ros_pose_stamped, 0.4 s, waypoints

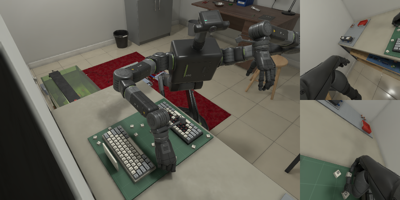R 688 -280 11, -9 -1 -100, 98 18 -9, 7, tips 18 31 106, 18 62 108, 6 43 74, -10 40 66, -22 39 59. L 458 171 244, 0 0 -100, -100 0 0, 96, tips 15 12 123, 21 -106 124, 4 -106 125, -13 -107 122, -28 -104 102. Base. Camera 1112 -401 754, -75 9 -65, 13 99 -2
right_pose: {position: {x: 0.6876, y: -0.2803, z: 0.0109}, orientation: {x: -0.640, y: -0.767, z: 0.034, w: 0.029}}
right_gripper: {position: 0.0070}
right_thumb: {thumb_x: 0.0178, thumb_y: 0.0308, thumb_z: 0.1065}
right_index: {index_x: 0.0181, index_y: 0.0624, index_z: 0.1079}
right_middle: {middle_x: 0.0064, middle_y: 0.0431, middle_z: 0.0738}
right_ring: {ring_x: -0.0098, ring_y: 0.0403, ring_z: 0.0662}
right_little: {little_x: -0.0217, little_y: 0.0388, little_z: 0.0593}
left_pose: {position: {x: 0.4580, y: 0.1711, z: 0.2436}, orientation: {x: -0.708, y: 0.706, z: -0.001, w: 0.001}}
left_gripper: {position: 0.0960}
left_thumb: {thumb_x: 0.0151, thumb_y: 0.0120, thumb_z: 0.1231}
left_index: {index_x: 0.0211, index_y: -0.1057, index_z: 0.1242}
left_middle: {middle_x: 0.0040, middle_y: -0.1062, middle_z: 0.1253}
left_ring: {ring_x: -0.0125, ring_y: -0.1069, ring_z: 0.1215}
left_little: {little_x: -0.0281, little_y: -0.1044, little_z: 0.1022}
base: {forward: 0.0000, left: 0.0000, turn_left: 0.000}

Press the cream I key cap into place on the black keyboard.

right_pose: {position: {x: 0.6878, y: -0.2809, z: 0.0083}, orientation: {x: -0.642, y: -0.766, z: 0.033, w: 0.027}}
right_gripper: {position: 0.0008}
right_thumb: {thumb_x: 0.0178, thumb_y: 0.0344, thumb_z: 0.1065}
right_index: {index_x: 0.0186, index_y: 0.0573, index_z: 0.1079}
right_middle: {middle_x: 0.0064, middle_y: 0.0432, middle_z: 0.0737}
right_ring: {ring_x: -0.0102, ring_y: 0.0408, ring_z: 0.0654}
right_little: {little_x: -0.0215, little_y: 0.0388, little_z: 0.0593}
left_pose: {position: {x: 0.4583, y: 0.1712, z: 0.2433}, orientation: {x: -0.708, y: 0.707, z: -0.001, w: 0.001}}
base: {forward: 0.0000, left: -0.0002, turn_left: 0.001}
